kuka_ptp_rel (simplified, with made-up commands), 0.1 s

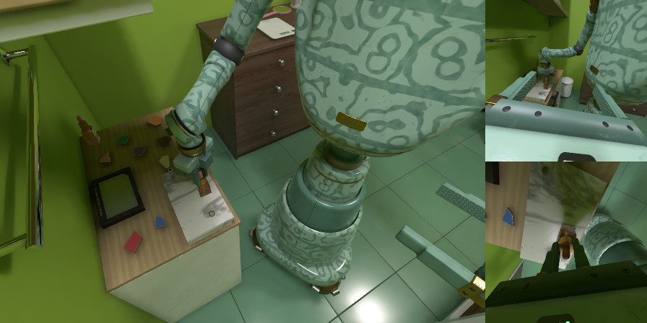R joints 1 30 -18 103 64 -110 139, 330 -294 107, 0 1 -100, -99 -15 0, 25. L joints 19 55 -34 105 -65 88 -126, 316 159 381, -27 -96 -7, -95 28 -12, 110. Torso joints 432. Base. Camera 584 52 676, -51 -38 -77, -60 80 -1

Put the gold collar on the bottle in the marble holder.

R: PTP_REL {A1 0.01, A2 -0.24, A3 0.05, A4 -0.03, A5 -0.27, A6 -0.22, A7 1.22}
R: GRIP(0.5)
L: PTP_REL {A1 0.03, A2 -0.03, A3 -0.02, A4 0.01, A5 -0.02, A6 -0.03, A7 0.06}
